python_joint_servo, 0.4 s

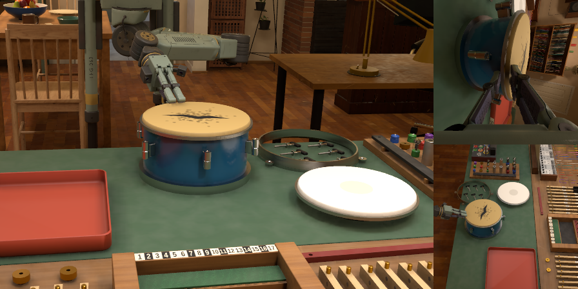R joints -67 90 83 131 -30 -83 9, 802 65 142, 88 23 -42, 40 11 91, 19. Torso joints 608. Base. Camera 2280 -143 554, -92 20 -33, 20 98 4
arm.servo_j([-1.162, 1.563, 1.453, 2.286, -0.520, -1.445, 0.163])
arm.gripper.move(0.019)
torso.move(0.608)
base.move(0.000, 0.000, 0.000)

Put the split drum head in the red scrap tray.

arm.servo_j([-1.159, 1.577, 1.422, 2.280, -0.558, -1.453, 0.176])
arm.gripper.move(0.000)
